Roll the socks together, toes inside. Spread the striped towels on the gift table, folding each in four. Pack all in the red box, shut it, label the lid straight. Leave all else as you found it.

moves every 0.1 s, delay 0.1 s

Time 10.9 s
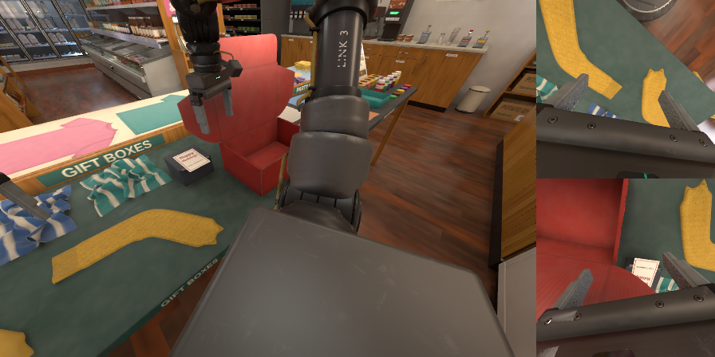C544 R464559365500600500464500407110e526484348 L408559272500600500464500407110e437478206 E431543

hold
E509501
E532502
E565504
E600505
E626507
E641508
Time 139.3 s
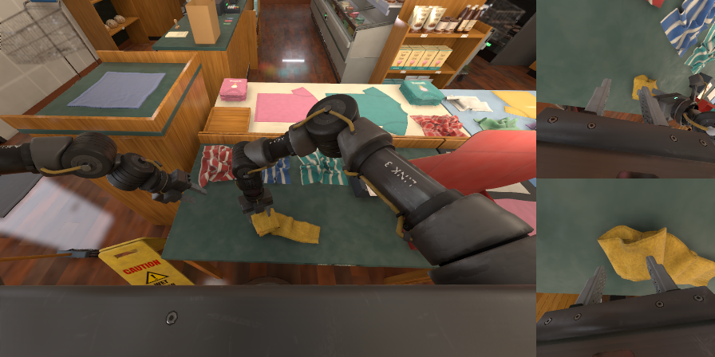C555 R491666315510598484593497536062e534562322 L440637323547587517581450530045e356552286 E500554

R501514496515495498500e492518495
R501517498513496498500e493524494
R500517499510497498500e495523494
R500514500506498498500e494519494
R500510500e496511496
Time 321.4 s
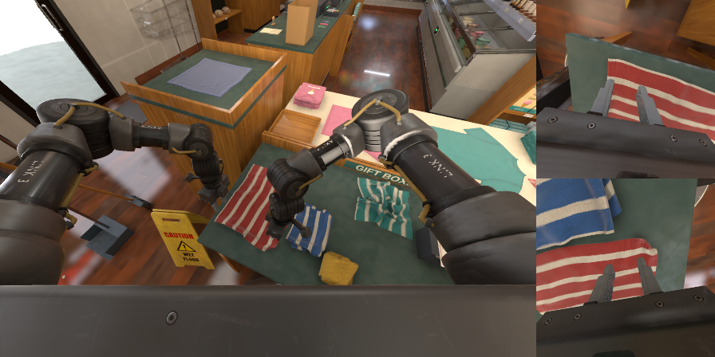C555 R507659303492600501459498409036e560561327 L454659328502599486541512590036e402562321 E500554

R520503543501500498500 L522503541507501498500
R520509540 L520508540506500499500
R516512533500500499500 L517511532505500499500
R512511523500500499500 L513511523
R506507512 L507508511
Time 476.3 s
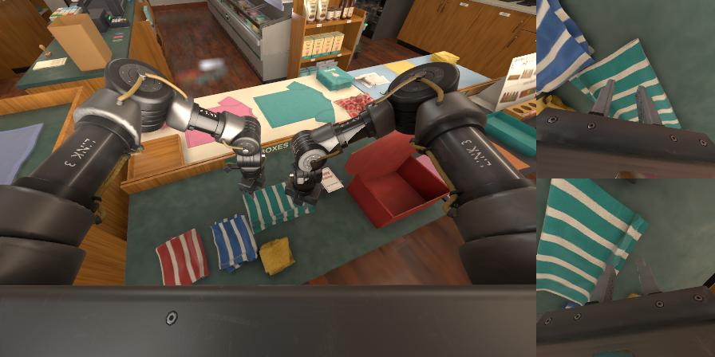C555 R530656325507600505589496455034e572550327 L485656338500600499540501591034e438549327 E500554

R490505494502482501500 L510505515501518500500
R490506495503482501500 L512506515500517500500
R490507495503482501500e495504499 L513507516500517500500e516510498
R489508495502482501500e489503500 L514508516500518500500e518513498
R489509495502482501500e491504500 L515509515500518500500e518516497
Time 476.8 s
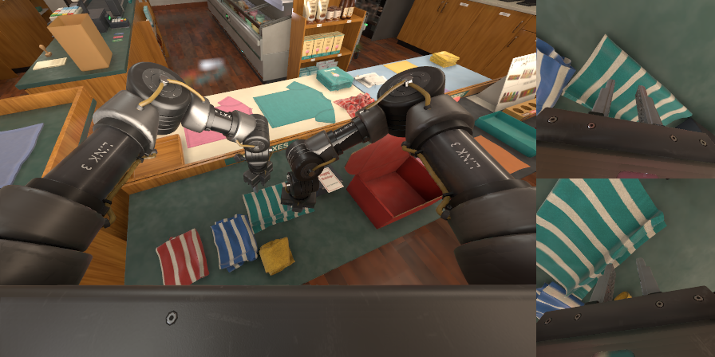C555 R524659322503599511599499488034e568552327 L491659346500600500569500573034e446551326 E500554

R488511495502482501500 L515511515501518500500e519515495
R488513495502482501500 L516513515501518500500e522520495
R488513496503482501500e497518499 L518514515500518500500e524523492
R489513496503483501500e502523498 L518514514500517500500e525521490
R491512496502486501500e503521498 L515512511500514500500e522519490
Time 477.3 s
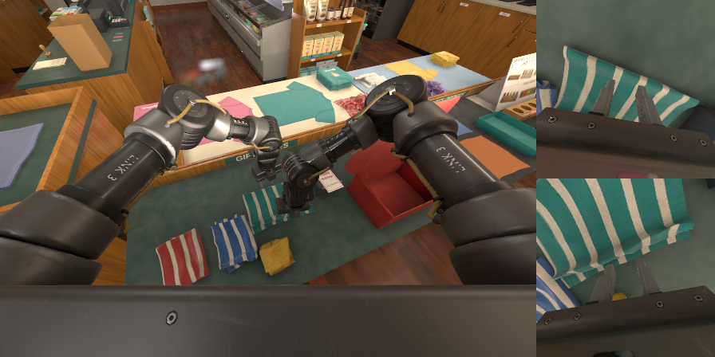C555 R518664320497599515598500519034e564557327 L499664354500600500588500548034e457560324 E500554

R494509497501490501500 L511508508501511500500
R496504499501495500500 L506504504
R498502499
hold
hold
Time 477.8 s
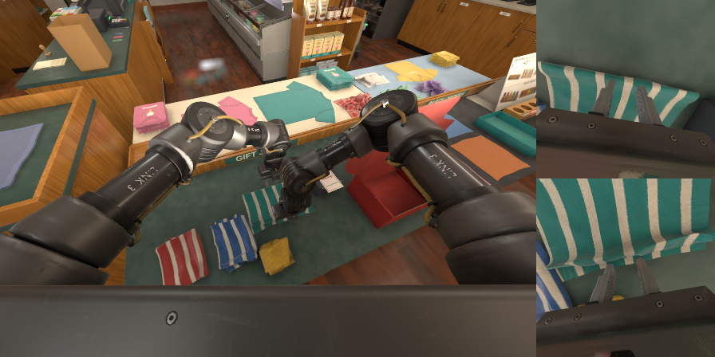C555 R515668318494598517594500534034e564563327 L503668357500600500594500534034e464566321 E500554

hold
R500502501499500500512 L500503500500500500510
R500505502 L500505500
R500507502498500500500 L500507500e501511497
R500507502 L500507501e501512497
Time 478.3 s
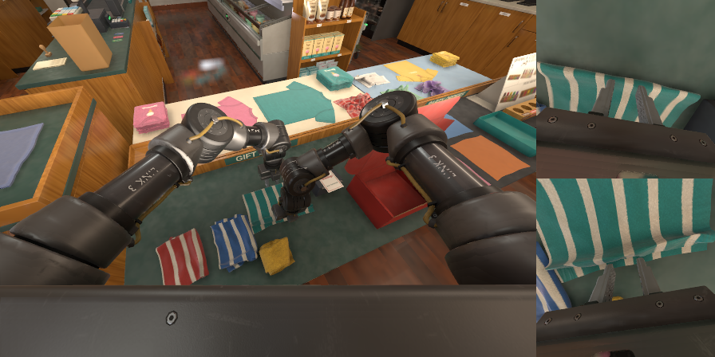C555 R515669319495599516594500533035e565563326 L503669357500600500594500534034e464567321 E500554

R500507503498500499500 L499508500e500512497
R499507502 L499507501e501509497
hold
L500501500
hold
